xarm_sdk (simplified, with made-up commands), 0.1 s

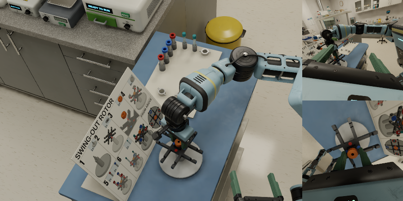R 626 -127 1038, 0 0 -100, 71 -71 0, 39. L 425 116 1226, 6 -100 -7, -93 -3 -37, 110. Base. Camera 616 591 2296, 7 -59 -81, -99 4 -11
right.set_servo_cartesian([625.9, -127.2, 1037.9, 179.8, 0.1, 45.0])
right.set_gripper_position(300)
left.set_servo_cartesian([425.2, 115.9, 1226.2, -100.5, -67.6, -166.8])
left.set_gripper_position(850)
base.move(0.0, 0.0, 0.0)

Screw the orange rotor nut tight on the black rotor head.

right.set_servo_cartesian([625.9, -127.2, 1037.9, 179.8, 0.1, 71.5])
left.set_servo_cartesian([425.1, 115.8, 1226.3, -100.5, -67.6, -166.8])
base.move(0.0, 0.2, 0.0)
